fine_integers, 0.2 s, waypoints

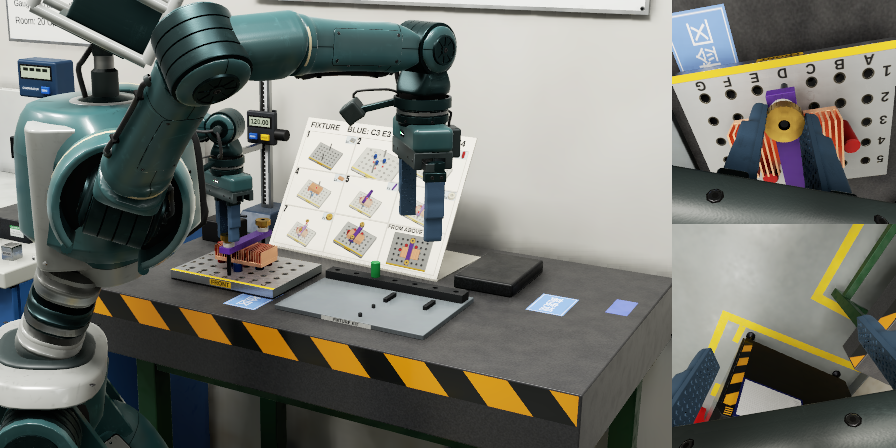R 411 -304 323, 0 0 -100, 0 100 0, 110. L 228 413 107, 0 0 -100, -46 89 0, 27. Base. Camera 88 -1490 659, 17 95 -27, 98 -18 0
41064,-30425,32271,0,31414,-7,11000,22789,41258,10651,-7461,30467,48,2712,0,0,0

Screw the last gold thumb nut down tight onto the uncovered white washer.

41076,-30443,32248,-1,31415,-3,11000,22656,41101,10555,269,31474,-41,21,-23,4,1
